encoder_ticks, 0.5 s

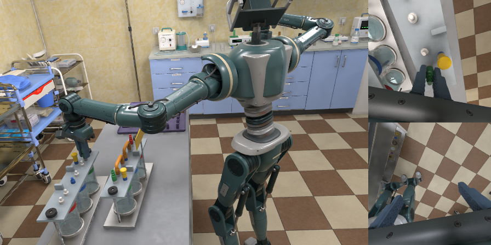R joints 30 106 -7 125 -64 101 -148, 281 -386 340, 0 0 -100, 0 -100 0, 110. L joints 122 105 -113 74 -100 96 -99, 249 699 175, 0 -1 -100, 93 37 0, 15. Torso joints 483. Base. Camera -671 917 731, 71 -54 -46, -63 -78 -5
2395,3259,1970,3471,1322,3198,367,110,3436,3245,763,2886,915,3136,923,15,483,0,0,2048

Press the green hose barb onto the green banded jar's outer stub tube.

2356,3256,2012,3469,1323,3201,377,110,3463,3240,699,2866,924,3099,916,0,482,0,0,2048
